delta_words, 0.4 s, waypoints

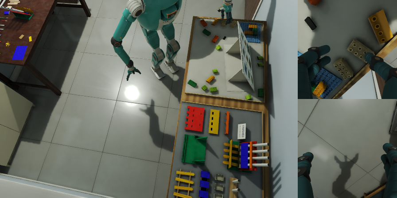R -359 1965 1143, -1 100 0, 84 1 54, 126, tips 0 -75 146, 12 74 147, -12 74 147. L 478 1447 1323, 6 98 -19, -30 20 93, 64, tips 0 42 145, 12 -40 147, -12 -40 146. Base. Camera 2304, -9 91 41, 99 10 0

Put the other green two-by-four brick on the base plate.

R right 0 tipaway 0i500500500m500500500 L left 13 near 4 tipaway 1 ccw 7 close 7t500493500i500506500m500507500 B500500500
